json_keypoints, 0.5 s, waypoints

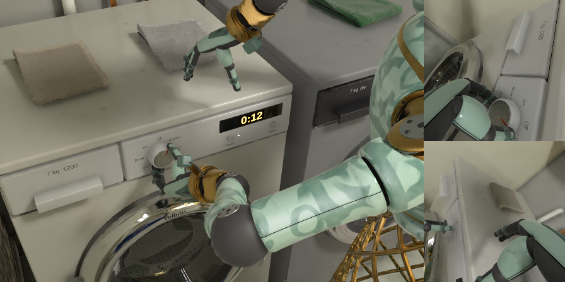R 439 -45 913, 0 0 -100, 100 0 0, 81, tips 13 -10 103, 18 89 104, 3 90 105. L 498 51 775, 72 -69 8, -42 -34 84, 42, tips 14 -12 105, 18 -67 105, 3 -65 105. Camera 138 640 1379, 31 -71 -63, -92 -40 0
{"right": {"points": [439.4, -44.8, 1032.7, 388.9, -45.0, 912.7, 489.5, -45.1, 912.6], "thumb": [12.6, -10.3, 103.3], "index": [17.8, 89.0, 104.3], "middle": [3.4, 89.6, 105.3]}, "left": {"points": [412.5, 134.3, 765.0, 485.3, 40.7, 801.1, 511.6, 61.6, 749.0], "thumb": [13.8, -11.7, 104.6], "index": [17.5, -67.2, 105.2], "middle": [2.6, -65.5, 105.4]}}

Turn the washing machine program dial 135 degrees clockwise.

{"right": {"points": [439.6, -44.9, 1032.5, 389.1, -45.0, 912.6, 489.7, -45.2, 912.4]}, "left": {"points": [416.8, 138.4, 774.5, 481.6, 34.8, 780.1, 516.1, 67.0, 771.9], "thumb": [14.3, -37.0, 98.5], "index": [17.5, -48.3, 101.5], "middle": [4.0, -54.9, 102.7]}}
